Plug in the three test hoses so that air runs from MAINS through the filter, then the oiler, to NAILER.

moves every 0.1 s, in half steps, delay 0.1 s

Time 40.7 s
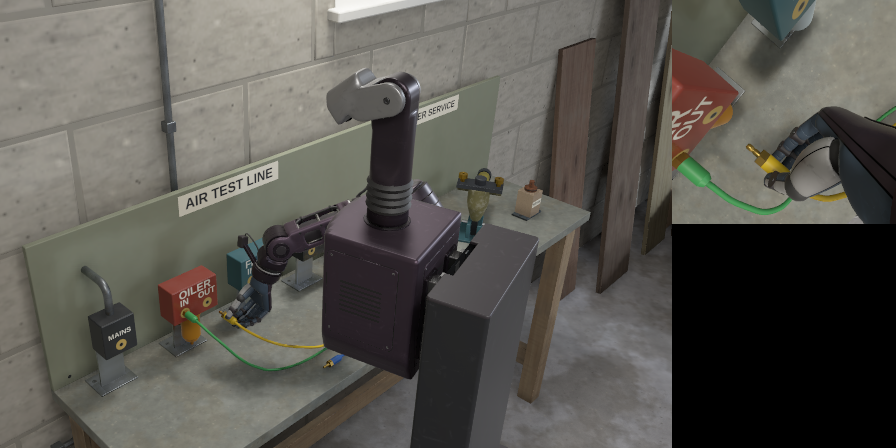C529 R447740577432552449529584547011t513526605i518549606m503548606r489543603l477543592e533674592

Rt501516495i500490497m501494498
hold
R492498503
R481496516500502498500
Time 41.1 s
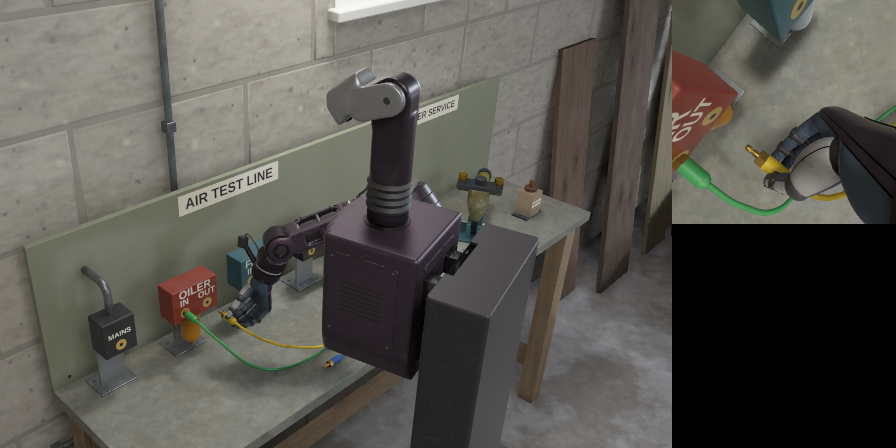C529 R447740577432552449529583547011t513525605i518549606m504548606r489544603l477543592e533674592

R474494523
R474494523498502498500
R481496518
hold
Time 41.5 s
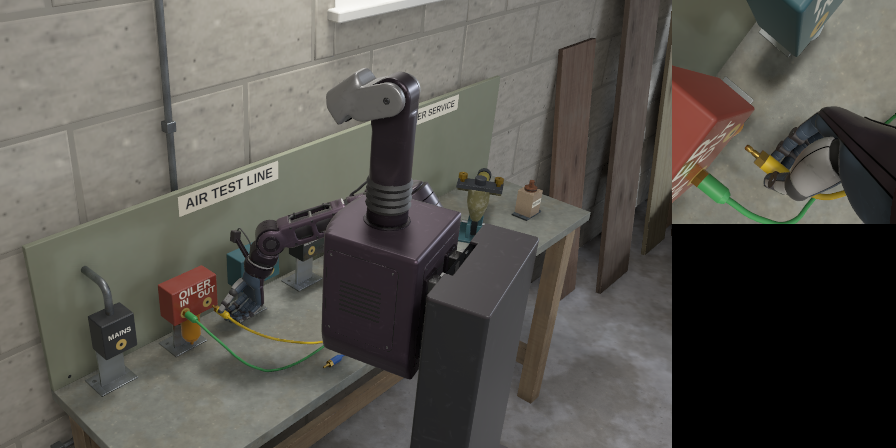C529 R442739582432552449531584545011t513525605i518549606m504548606r489544603l477543592e529674592

hold
hold
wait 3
R501500496
hold
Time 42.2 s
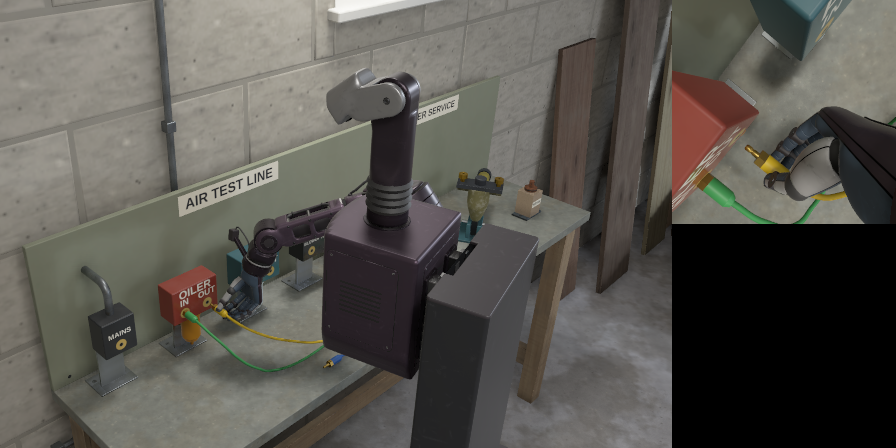C529 R442739582431552450530584546011t513525605i518549606m504548606r489544603l477543592e528674592

R502498498500500498500
hold
hold
hold
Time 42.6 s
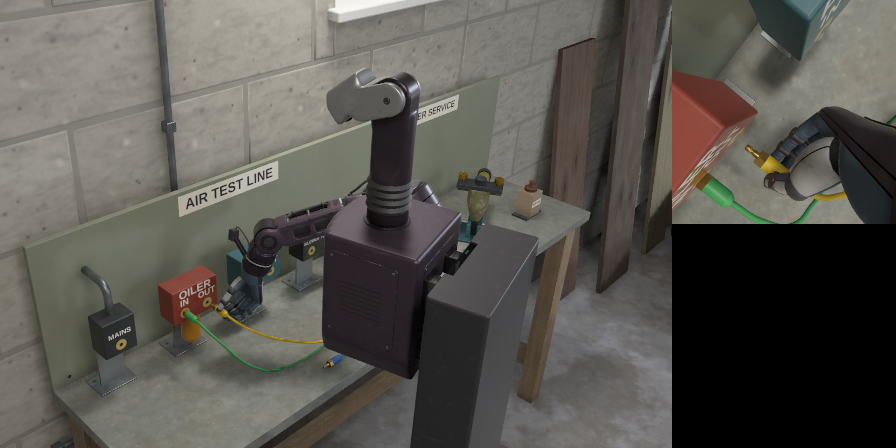C529 R442739582432553449531584545011t513525605i518549606m504548606r489544603l477543592e528674592

R494500503500502498500
R488500510497504496500
R482498513
R482498513
